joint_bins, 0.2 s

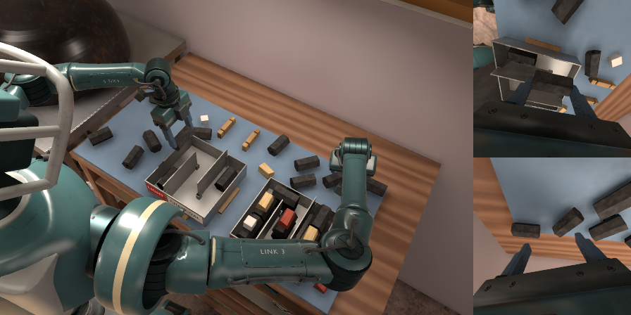R joints 68 72 -78 75 -106 56 5, 536 -556 103, 40 -15 -90, -1 99 -17, 87. L joints 85 7 -88 74 -88 80 -37, 481 -64 147, -5 -20 -98, 97 -24 -1, 70. Torso joints 460. Base. Camera -118 -409 944, 57 17 -80, 30 -95 1

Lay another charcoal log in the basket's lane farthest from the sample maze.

121 123 134 97 146 109 123 201 128 127 128 131 127 127 127 151 128 128 128 128
